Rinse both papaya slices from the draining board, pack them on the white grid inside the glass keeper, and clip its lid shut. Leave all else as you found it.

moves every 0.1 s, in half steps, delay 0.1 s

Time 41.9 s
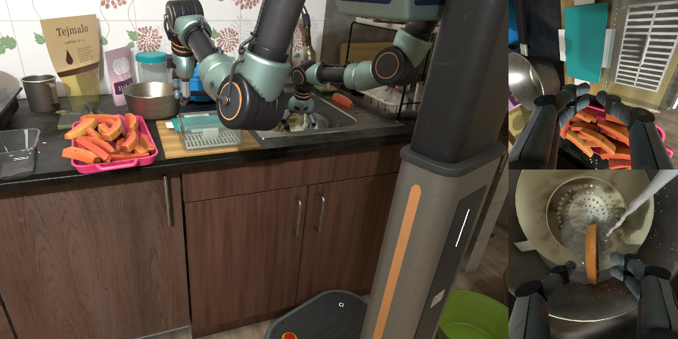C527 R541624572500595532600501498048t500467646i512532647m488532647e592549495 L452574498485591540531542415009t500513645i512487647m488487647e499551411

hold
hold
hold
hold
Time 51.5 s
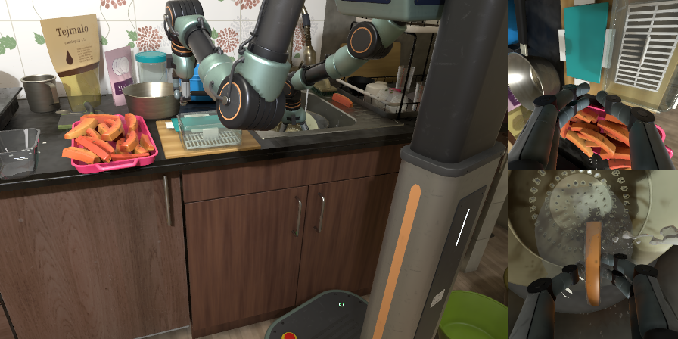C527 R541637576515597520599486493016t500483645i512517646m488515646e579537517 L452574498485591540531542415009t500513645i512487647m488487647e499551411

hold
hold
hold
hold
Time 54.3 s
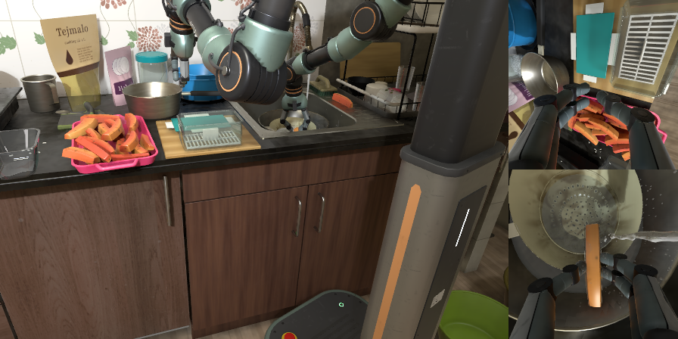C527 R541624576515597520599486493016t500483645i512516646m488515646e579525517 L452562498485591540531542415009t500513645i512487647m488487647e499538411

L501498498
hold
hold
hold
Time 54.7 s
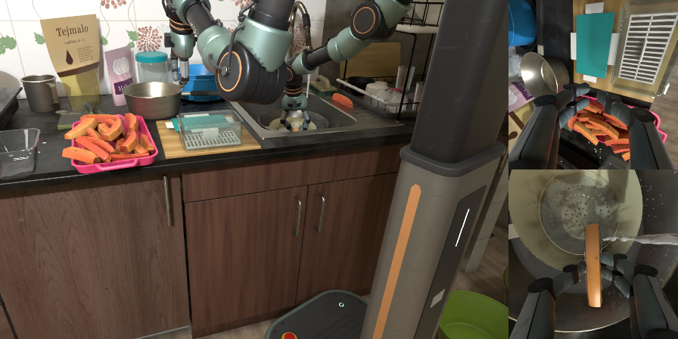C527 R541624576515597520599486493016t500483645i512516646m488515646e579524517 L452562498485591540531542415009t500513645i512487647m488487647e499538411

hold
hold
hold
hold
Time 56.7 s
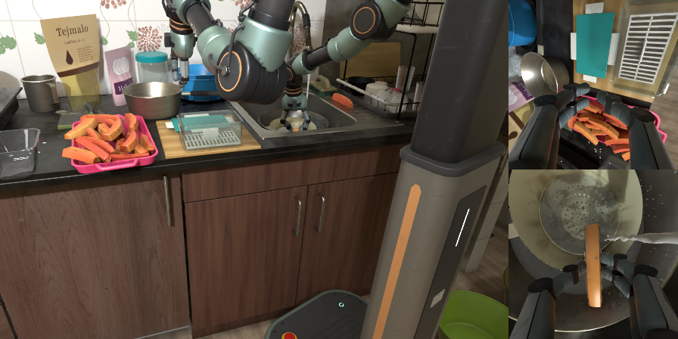C527 R541624576515597520599486493016t500483645i512516646m488515646e579524517 L452562498485591540531542415009t500513645i512487647m488487647e499538411

hold
hold
hold
hold
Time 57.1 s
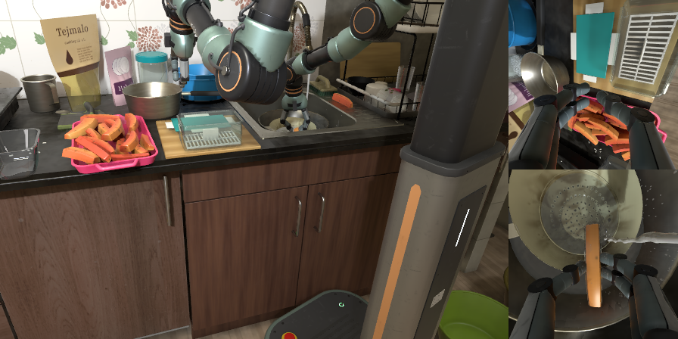C527 R541624576515597520599486493016t500483645i512516646m488515646e579524517 L452562498485591540531542415009t500513645i512487647m488487647e499538411

hold
hold
hold
hold
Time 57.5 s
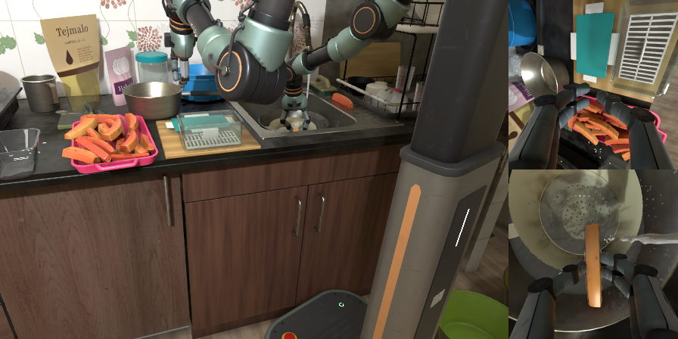C527 R541624576515597520599486493016t500483645i512516646m488515646e579524517 L452562498485591540531542415009t500513645i512487647m488487647e499538411

hold
hold
hold
hold
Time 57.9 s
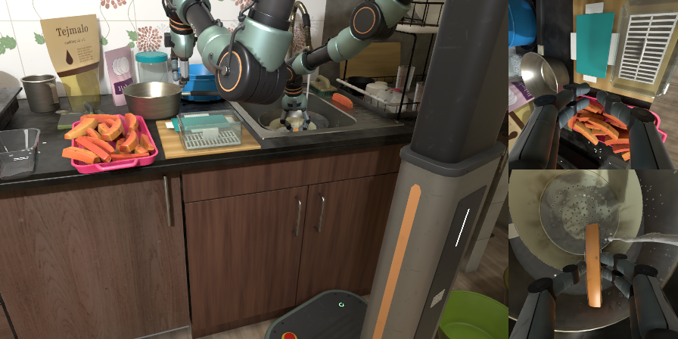C527 R541624576515597520599486493016t500483645i512516646m488515646e579524517 L452562498485591540531542415009t500513645i512487647m488487647e499538411

hold
hold
hold
hold
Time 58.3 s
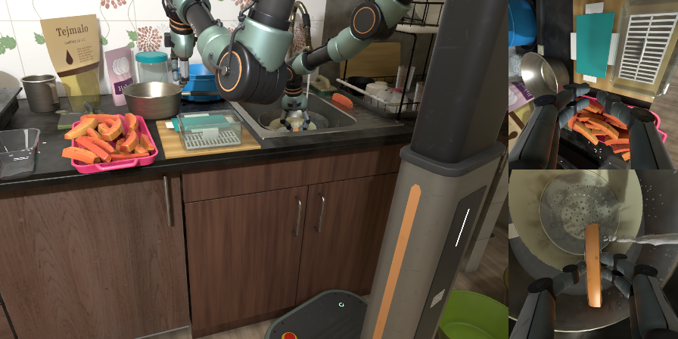C527 R541624576515597520599486493016t500483645i512516646m488515646e579524517 L452562498485591540531542415009t500513645i512487647m488487647e499538411

hold
hold
hold
hold
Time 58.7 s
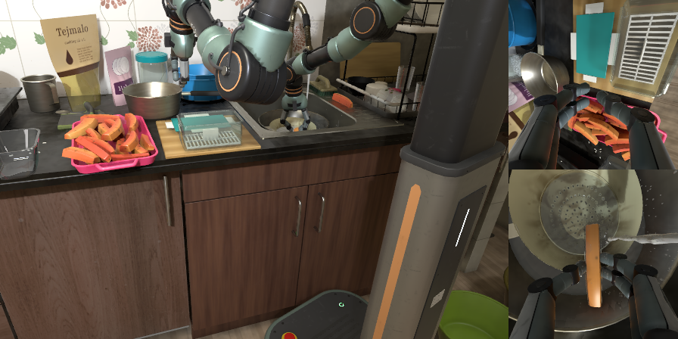C527 R541624576515597520599486493016t500483645i512516646m488515646e579524517 L452562498485591540531542415009t500513645i512487647m488487647e499538411

hold
hold
hold
hold
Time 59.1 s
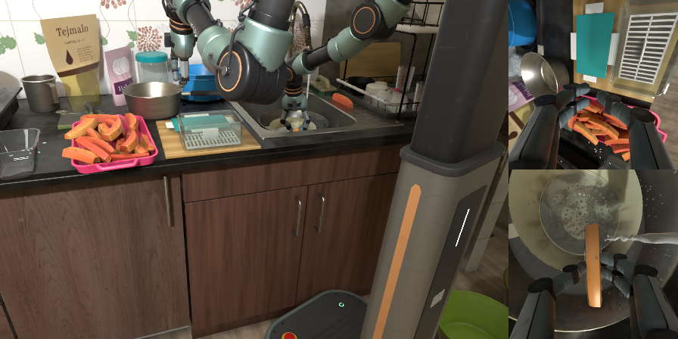C527 R541624576515597520599486493016t500483645i512516646m488515646e579524517 L452562498485591540531542415009t500513645i512487647m488487647e499538411

hold
hold
hold
hold
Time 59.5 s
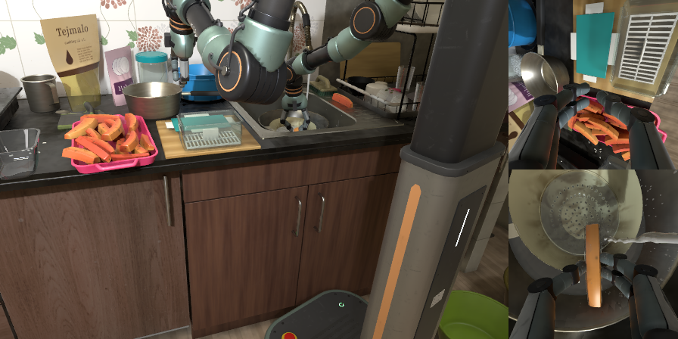C527 R541624576515597520599486493016t500483645i512516646m488515646e579524517 L452562498485591540531542415009t500513645i512487647m488487647e499538411

hold
hold
hold
hold
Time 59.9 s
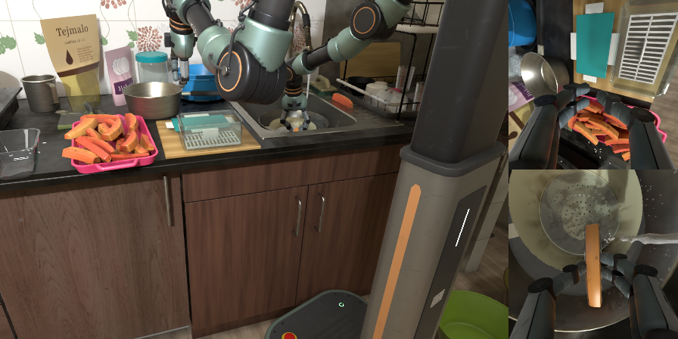C527 R541624576515597520599486493016t500483645i512516646m488515646e579524517 L452562498485591540531542415009t500513645i512487647m488487647e499538411

hold
hold
hold
hold
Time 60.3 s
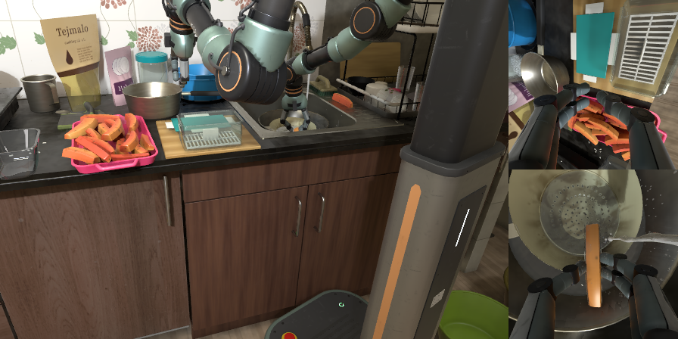C527 R541624576515597520599486493016t500483645i512516646m488515646e579524517 L452562498485591540531542415009t500513645i512487647m488487647e499538411

hold
hold
hold
hold
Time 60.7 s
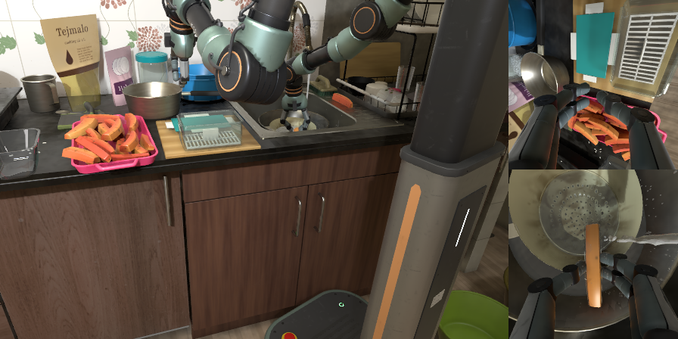C527 R541624576515597520599486493016t500483645i512516646m488515646e579524517 L452562498485591540531542415009t500513645i512487647m488487647e499538411

hold
hold
hold
hold
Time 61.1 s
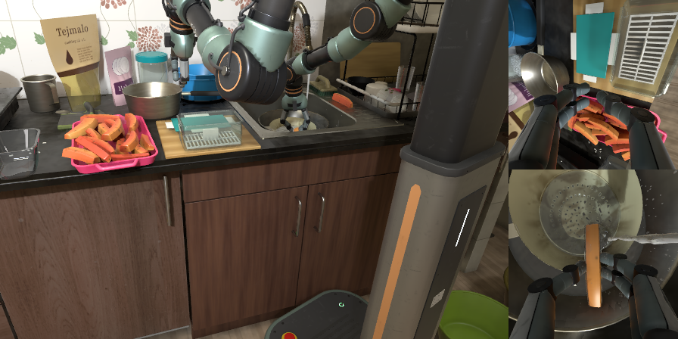C527 R541624576515597520599486493016t500483645i512516646m488515646e579524517 L452562498485591540531542415009t500513645i512487647m488487647e499538411

hold
hold
hold
hold
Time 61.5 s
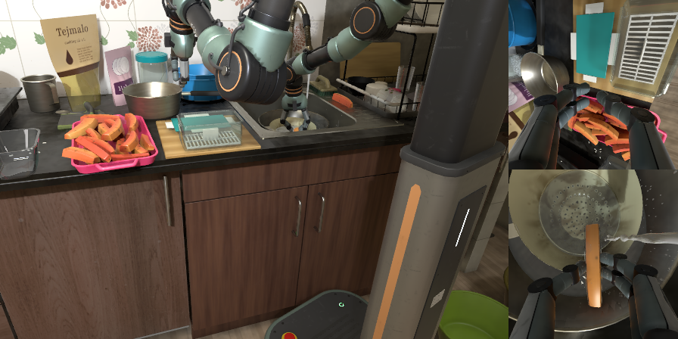C527 R541624576515597520599486493016t500483645i512516646m488515646e579524517 L452562498485591540531542415009t500513645i512487647m488487647e499538411

hold
hold
hold
hold
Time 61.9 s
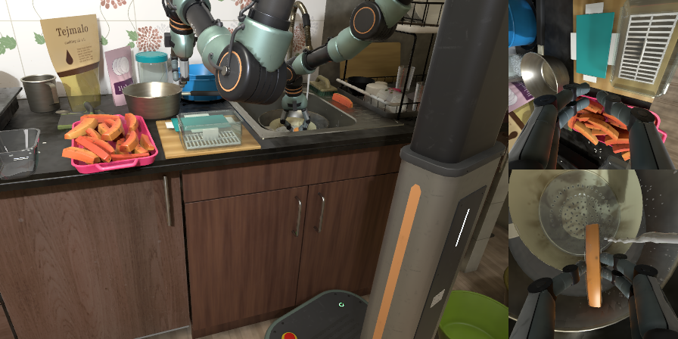C527 R541624576515597520599486493016t500483645i512516646m488515646e579524517 L452562498485591540531542415009t500513645i512487647m488487647e499538411

hold
hold
hold
hold
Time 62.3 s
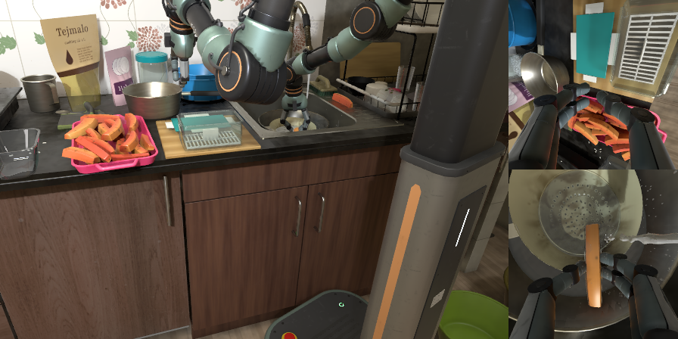C527 R541624576515597520599486493016t500483645i512516646m488515646e579524517 L452562498485591540531542415009t500513645i512487647m488487647e499538411

hold
hold
hold
hold
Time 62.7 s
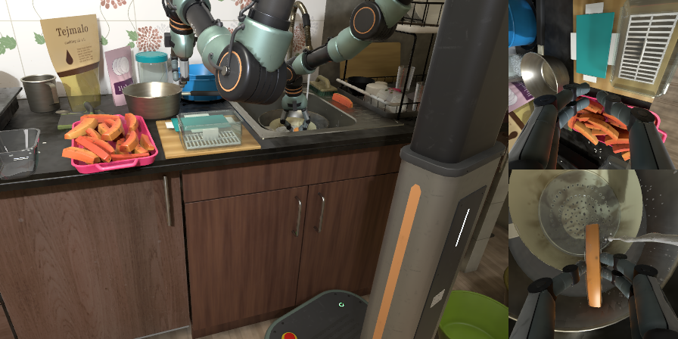C527 R541624576515597520599486493016t500483645i512516646m488515646e579524517 L452562498485591540531542415009t500513645i512487647m488487647e499538411

hold
hold
hold
hold
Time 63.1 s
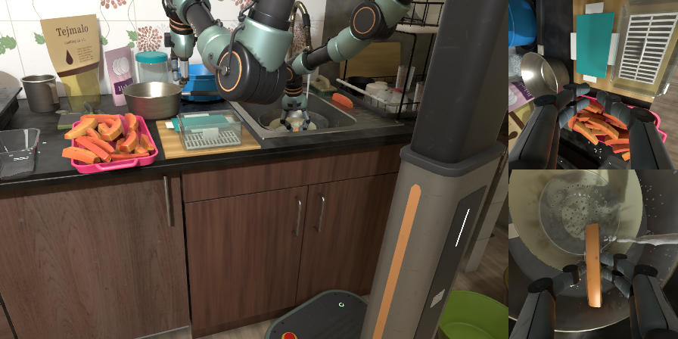C527 R541624576515597520599486493016t500483645i512516646m488515646e579524517 L452562498485591540531542415009t500513645i512487647m488487647e499538411

hold
hold
hold
hold
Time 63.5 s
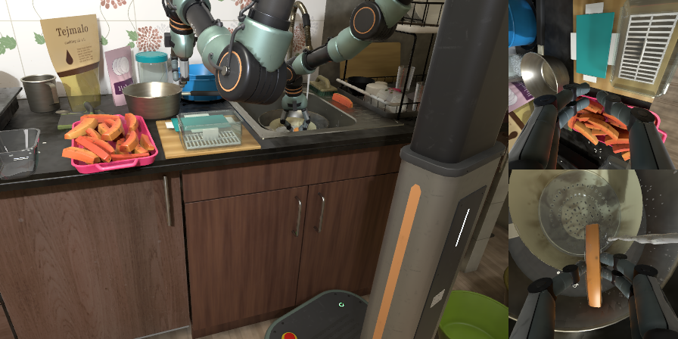C527 R541624576515597520599486493016t500483645i512516646m488515646e579524517 L452562498485591540531542415009t500513645i512487647m488487647e499538411

hold
hold
hold
hold
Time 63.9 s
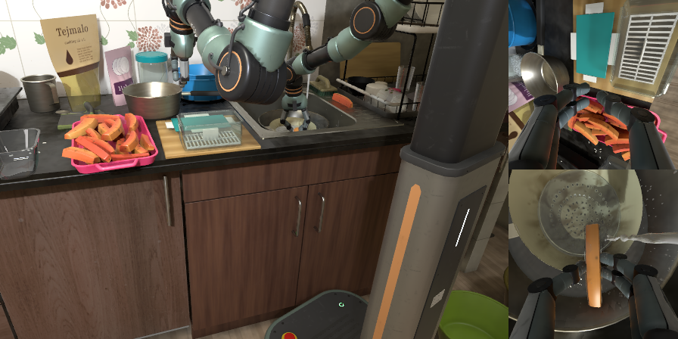C527 R541624576515597520599486493016t500483645i512516646m488515646e579524517 L452562498485591540531542415009t500513645i512487647m488487647e499538411

hold
hold
hold
R504486500501496507500
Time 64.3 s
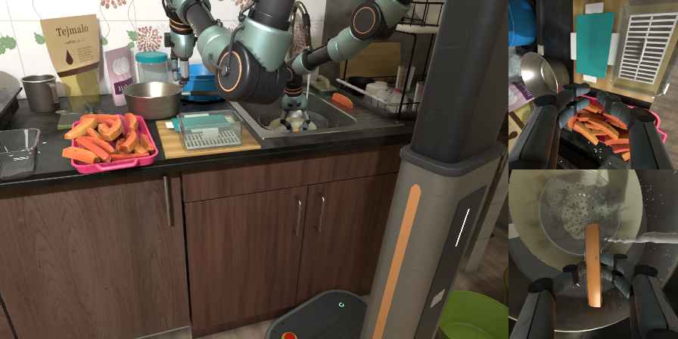C527 R541624576515597520599486493016t500483645i512516646m488515646e579524517 L452562498485591540531542415009t500513645i512487647m488487647e499538411

R507474499501492514500
R514468496505486516500
R516464495514478516500
R522462493523472517500
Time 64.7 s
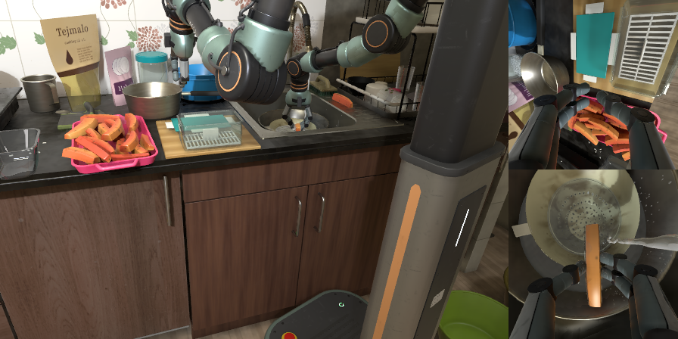C527 R542620576505597523600495500016t500483645i512516646m488515646e587532509 L452562498485591540531542415009t500513645i512487647m488487647e499538411

R527460492528466515500
R529460493533464511500
R531462494535462512500
R530462495534460513500
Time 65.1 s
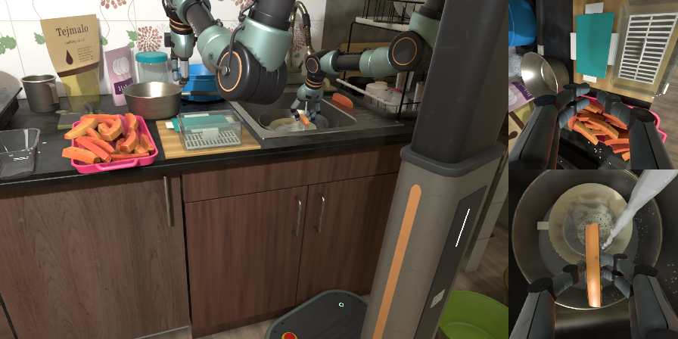C527 R547611575487590541597503524016t500483645i512516646m488515646e600539492 L452562498485591540531542415009t500513645i512487647m488487647e499538411

R530466500530458516500
R529470504526458519500
R531474505525458520500
R530474507525458520500
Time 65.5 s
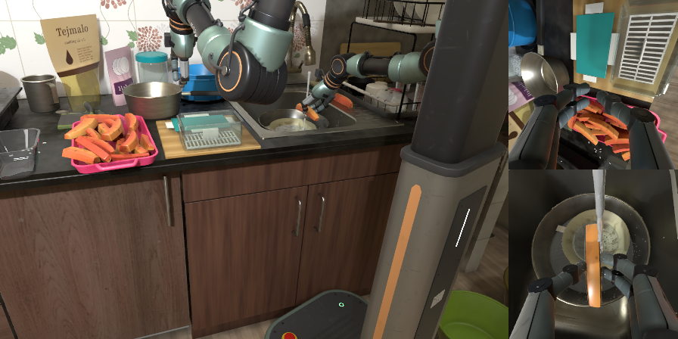C527 R552604576463577551585506552016t500483645i512516646m488515646e617541483 L452562498485591540531542415009t500513645i512487647m488487647e499538411

R526476507525462520500
R524478506526466519500
R520482504525472518500
R519484503522478514500
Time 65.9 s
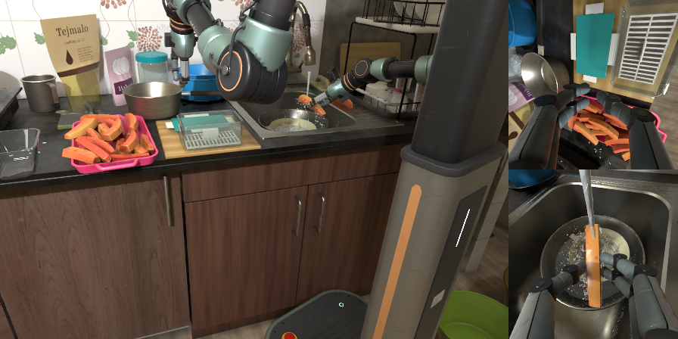C527 R556600577440561551568504574016t500483645i512516646m488515646e634539485 L452562498485591540531542415009t500513645i512487647m488487647e499538411

R516484504520482513500
R511490501513488509500
R504494502
R500496500502498501500
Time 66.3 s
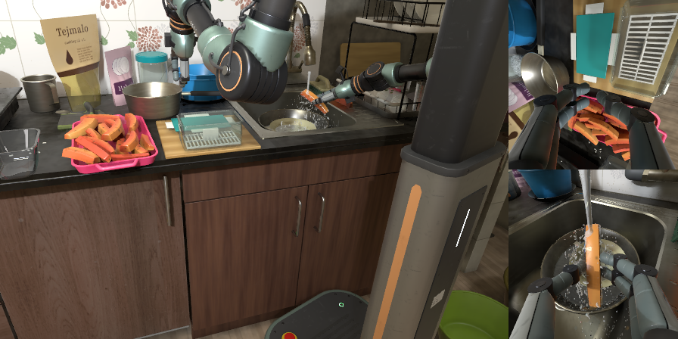C527 R559597578430550551559500581016t500483645i512516646m488515646e641537487 L452562498485591540531542415009t500513645i512487647m488487647e499538411

R497496501
R496498498
R496498500
hold
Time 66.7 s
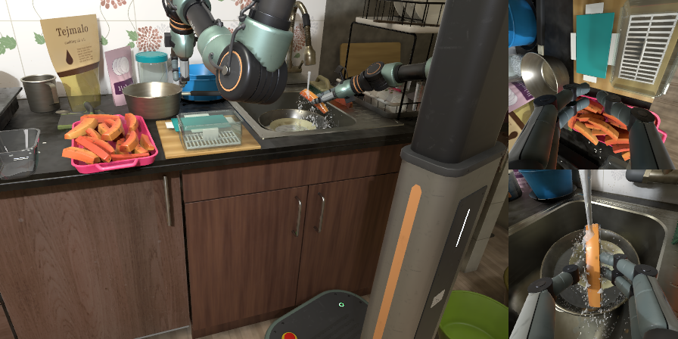C527 R558597579430550551559500581016t500483645i512516646m488515646e641537488 L452562498485591540531542415009t500513645i512487647m488487647e499538412

R497498501
R497498501
R497496501
R497496501
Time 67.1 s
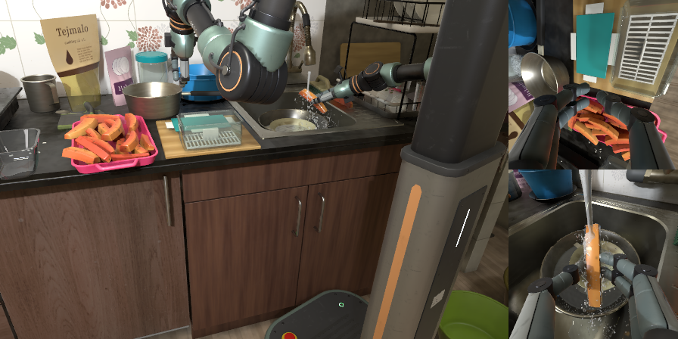C527 R558597579430550551559500581016t500483645i512516646m488515646e640538488 L452562498485591540531542415009t500513645i512487647m488487647e499538412

R496498503
R496498503
R496498503
R497498501
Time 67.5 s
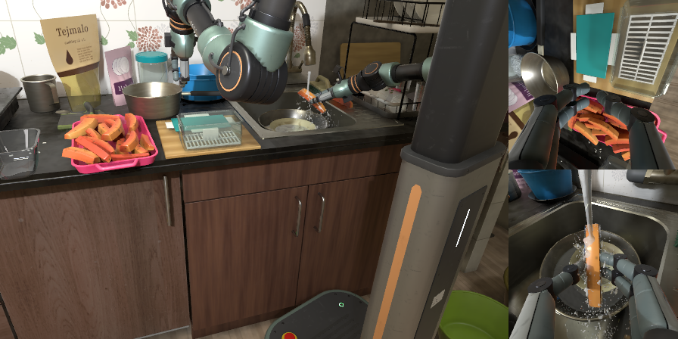C527 R557597580430550551559500581016t500483645i512516646m488515646e639538489 L452562498485591540531542415009t500513645i512487647m488487647e499538411

R497498501
R497498501
R496498503
R496498503
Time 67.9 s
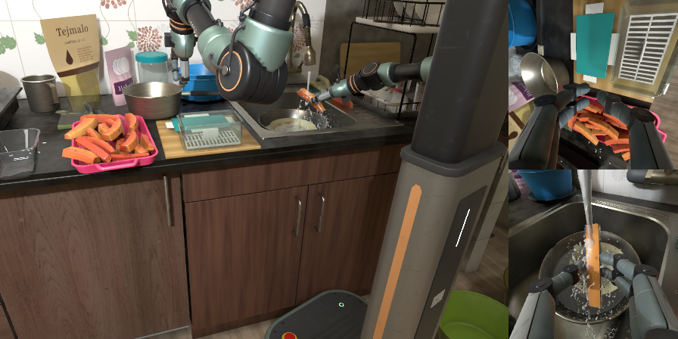C527 R556597581430550551559500581016t500483645i512516646m488515646e638538489 L452562498485591540531542415009t500513645i512487647m488487647e499538411

R495498502
R495498502
hold
R497496501
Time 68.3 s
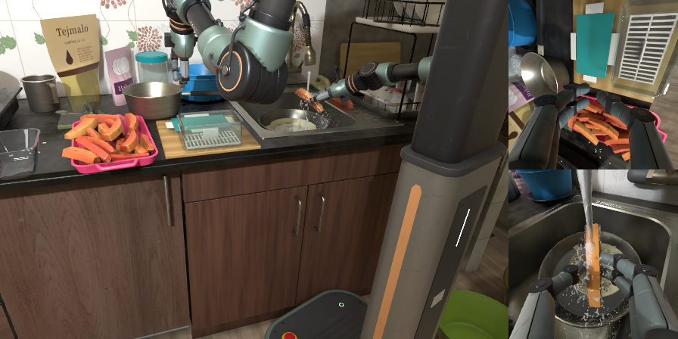C527 R555597581430550551559500581016t500483645i512516646m488515646e637538490 L452562498485591540531542415009t500513645i512487647m488487647e499538411

R497496501
R496498503
hold
R497498501
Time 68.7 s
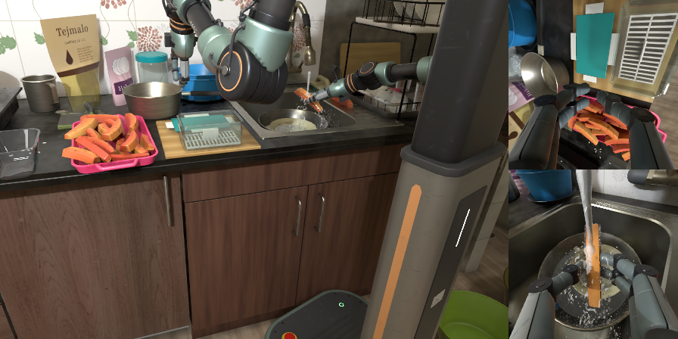C527 R554597582430550551559500581016t500483645i512516646m488515646e636539490 L452562498485591540531542415009t500513645i512487647m488487647e499538411

hold
R500498500
R500498500
R497498501
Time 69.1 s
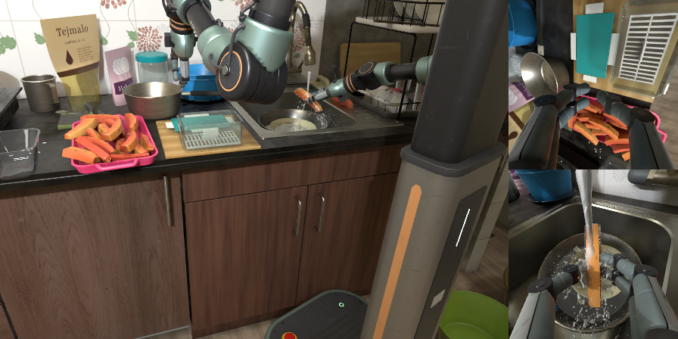C527 R554597582430550551559500581016t500483645i512516646m488515646e636539491 L452562498485591540531542415009t500513645i512487647m488487647e499538411

R497498501
hold
R500496500
R500496500
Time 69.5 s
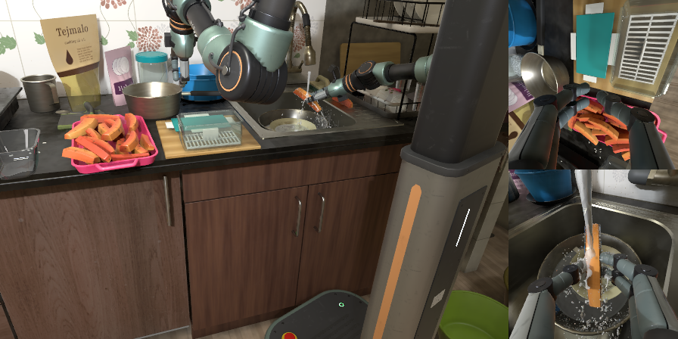C527 R553597583430550551559500581016t500483645i512516646m488515646e635539491 L452562498485591540531542415009t500513645i512487647m488487647e499538411

hold
R500498500
hold
hold
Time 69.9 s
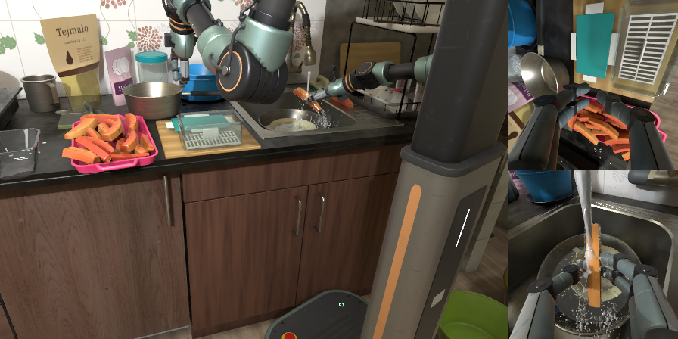C527 R553597583430550551559500581016t500483645i512516646m488515646e635539491 L452562498485591540531542415009t500513645i512487647m488487647e499538411

hold
hold
hold
hold
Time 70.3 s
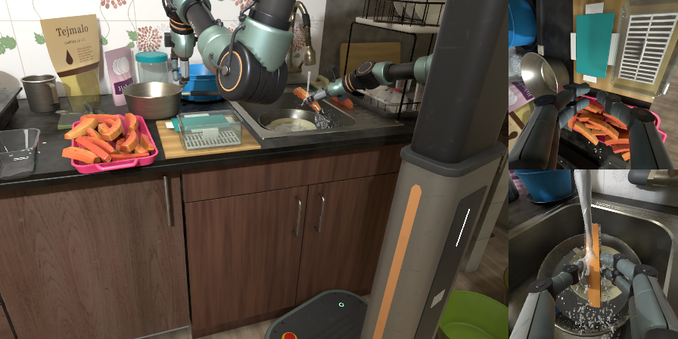C527 R553597583430550551559500581016t500483645i512516646m488515646e635539491 L452562498485591540531542415009t500513645i512487647m488487647e499538411

hold
hold
hold
hold
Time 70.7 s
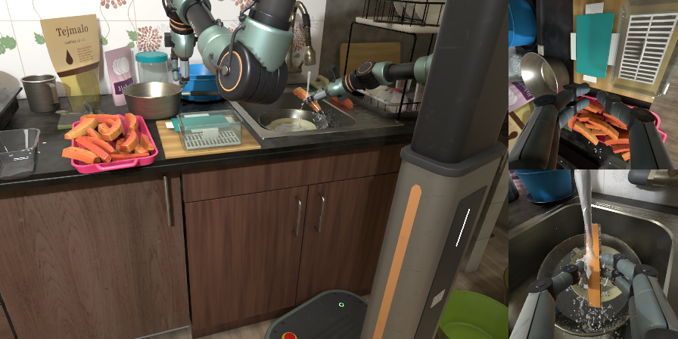C527 R553597583430550551559500581016t500483645i512516646m488515646e635539491 L452562498485591540531542415009t500513645i512487647m488487647e499538411

hold
hold
hold
hold
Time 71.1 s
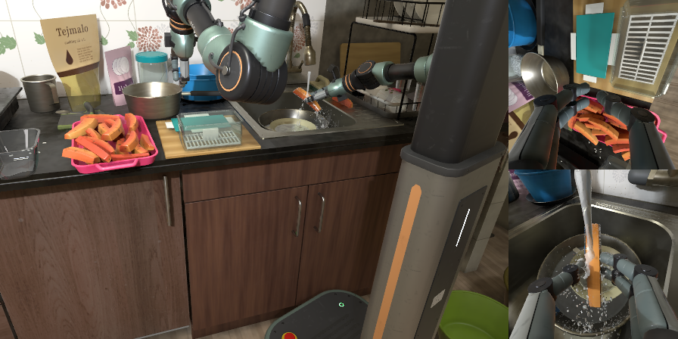C527 R553597583430550551559500581016t500483645i512516646m488515646e635539491 L452562498485591540531542415009t500513645i512487647m488487647e499538411

hold
hold
hold
hold
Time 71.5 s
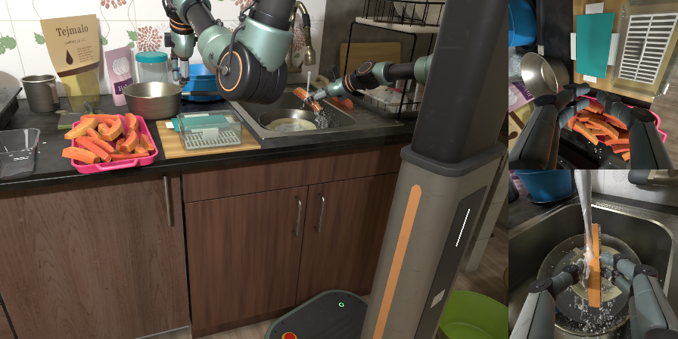C527 R553597583430550551559500581016t500483645i512516646m488515646e635539491 L452562498485591540531542415009t500513645i512487647m488487647e499538411

hold
hold
hold
hold
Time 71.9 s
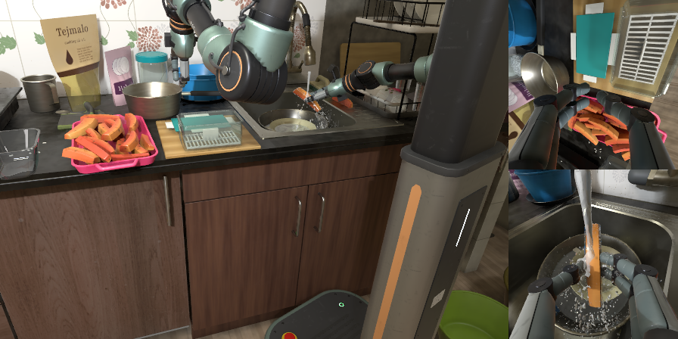C527 R553597583430550551559500581016t500483645i512516646m488515646e635539491 L452562498485591540531542415009t500513645i512487647m488487647e499538411

hold
hold
hold
hold
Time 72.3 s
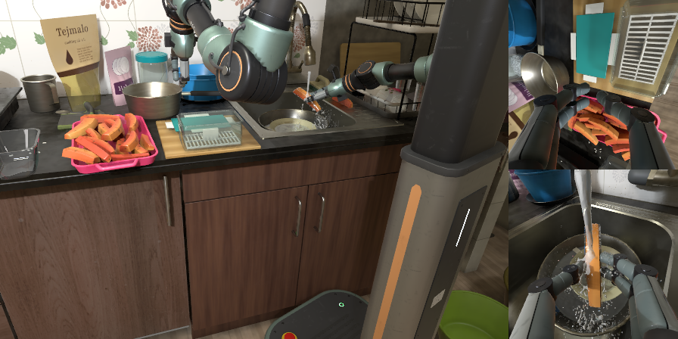C527 R553597583430550551559500581016t500483645i512516646m488515646e635539491 L452562498485591540531542415009t500513645i512487647m488487647e499538411

hold
hold
hold
hold
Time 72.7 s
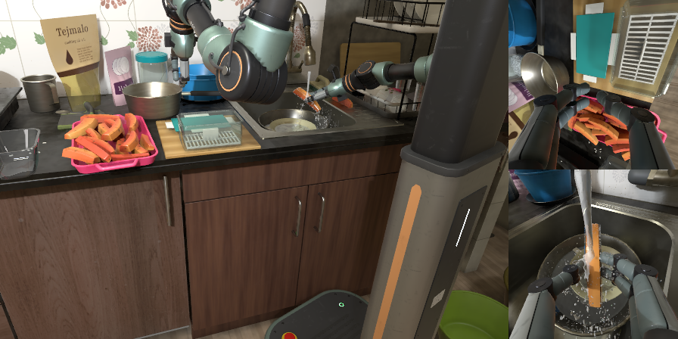C527 R553597583430550551559500581016t500483645i512516646m488515646e635539491 L452562498485591540531542415009t500513645i512487647m488487647e499538411

hold
hold
hold
hold
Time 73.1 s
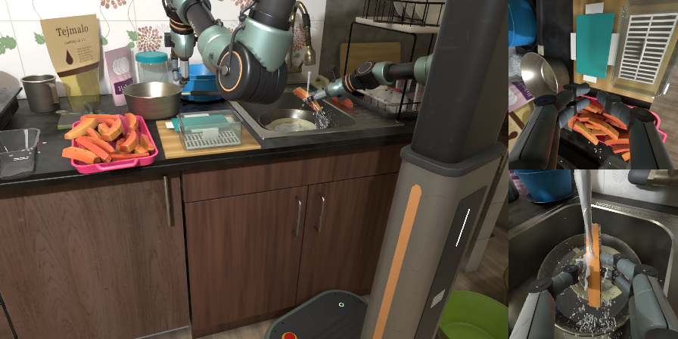C527 R553597583430550551559500581016t500483645i512516646m488515646e635539491 L452562498485591540531542415009t500513645i512487647m488487647e499538411

hold
hold
hold
hold
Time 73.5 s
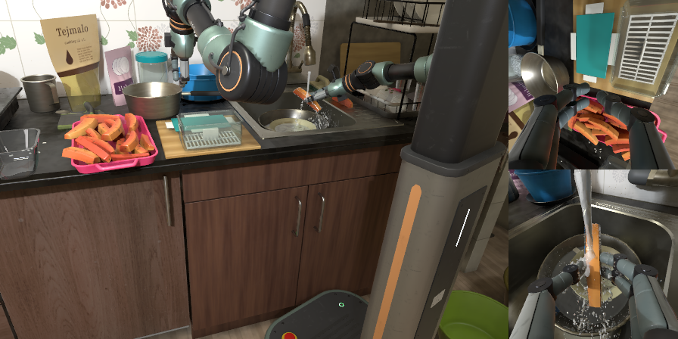C527 R553597583430550551559500581016t500483645i512516646m488515646e635539491 L452562498485591540531542415009t500513645i512487647m488487647e499538411

R498494499523484483500
R498490499547468468500
R498488499559458457500
R501488498563454454500
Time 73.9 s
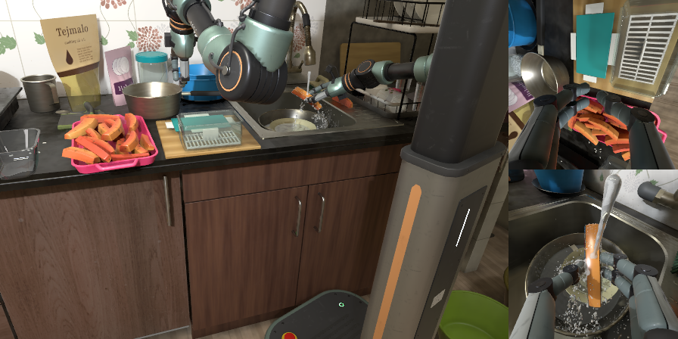C527 R552596583430550551544475586016t500483645i512516646m488515646e635539491 L452562498485591540531542415009t500513645i512487647m488487647e499538411

R500486500564452453500
R500488500566454454500
R500488500567454452500
R498488499567454452500
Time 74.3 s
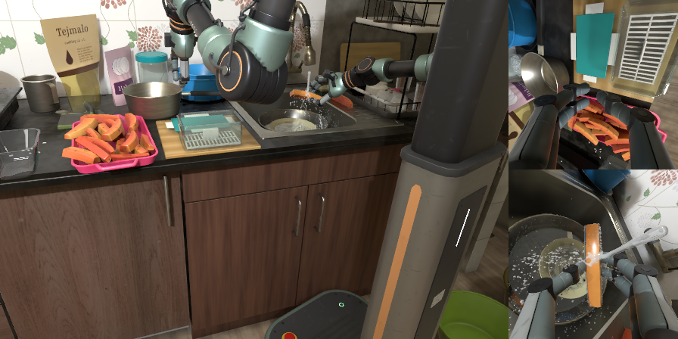C527 R552594583430550551500429570016t500483645i512516646m488515646e635539491 L452562498485591540531542415009t500513645i512487647m488487647e499538411

R498488499566454454500
R499488497565454455500
R501490498564456457500
R502492496566456458500
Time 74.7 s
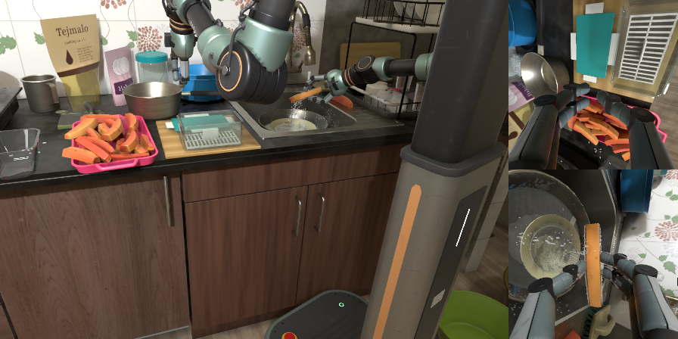C527 R552592583430549551457413524016t500483645i512516646m488515646e636539491 L452562498485591540531542415009t500513645i512487647m488487647e499538411

R500494496565460460500
R500496496565460460500
R500494496564462462500
R500494496566462461500
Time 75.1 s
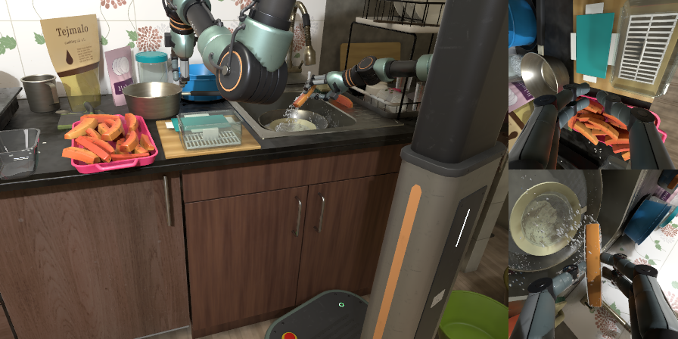C527 R552591583428546553434431470016t500483645i512516646m488515646e636539490 L452562498485591540531542415009t500513645i512487647m488487647e499538411

R500494496566462461500
R500494496565464460500
R500494496561468462500
R500494496554472468500
